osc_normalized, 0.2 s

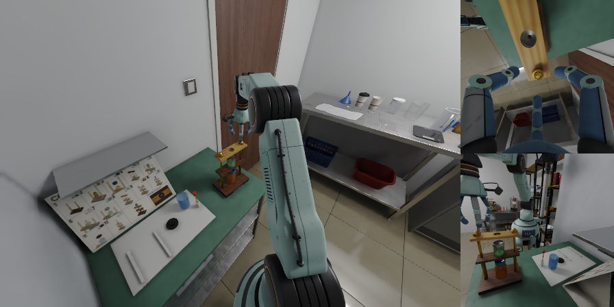R 512 -336 336, 2 0 -100, 74 -67 2, 66, tips 0 -41 147, 35 20 147, -35 20 147. Base. Camera 32 154 781, 58 -51 -64, -66 -75 0

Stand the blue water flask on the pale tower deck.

[0.016, 0.207, 0.161, 0.000, 0.000, 0.000, 0.03, 0.000, 0.000, 0.000, 0.000, 0.000, 0.000, 0.000, 0.000, 0.000, 0.000, 0.000, 0.000]
